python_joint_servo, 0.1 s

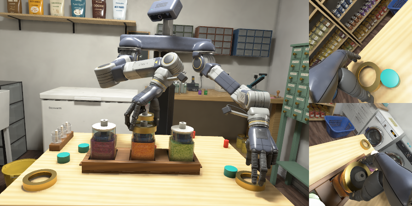R joints 10 77 -74 70 37 -116 109, 579 -119 972, 1 1 -100, 44 -90 0, 83, tips 14 1 125, 24 100 126, 7 97 125, -10 43 56, -22 42 50. L joints 31 62 -62 55 51 -57 0, 686 226 864, 0 0 -100, -97 25 0, 96, tips 15 12 123, 24 -106 124, 6 -106 125, -10 -40 66, -21 -40 59. Torso joints 570. Base. Camera 1277 -131 1187, -98 6 -19, 5 100 5
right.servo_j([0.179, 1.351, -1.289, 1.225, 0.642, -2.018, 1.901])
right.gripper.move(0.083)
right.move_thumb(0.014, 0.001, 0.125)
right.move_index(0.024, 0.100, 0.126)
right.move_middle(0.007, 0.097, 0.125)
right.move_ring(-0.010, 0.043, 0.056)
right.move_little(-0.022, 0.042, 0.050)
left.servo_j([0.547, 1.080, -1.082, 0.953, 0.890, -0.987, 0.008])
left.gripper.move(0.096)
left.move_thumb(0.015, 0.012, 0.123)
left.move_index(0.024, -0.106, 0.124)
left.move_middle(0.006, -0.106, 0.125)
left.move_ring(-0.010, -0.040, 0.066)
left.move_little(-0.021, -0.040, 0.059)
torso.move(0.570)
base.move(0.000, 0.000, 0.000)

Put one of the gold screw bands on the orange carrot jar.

right.servo_j([0.080, 1.516, -1.522, 0.972, 1.009, -2.018, 2.265])
right.gripper.move(0.067)
right.move_thumb(0.019, 0.033, 0.123)
right.move_index(0.022, 0.086, 0.129)
right.move_middle(0.007, 0.076, 0.124)
right.move_ring(-0.011, 0.042, 0.056)
right.move_little(-0.021, 0.042, 0.051)
left.servo_j([0.544, 1.079, -1.082, 0.948, 0.891, -0.985, 0.006])
left.move_index(0.024, -0.105, 0.124)
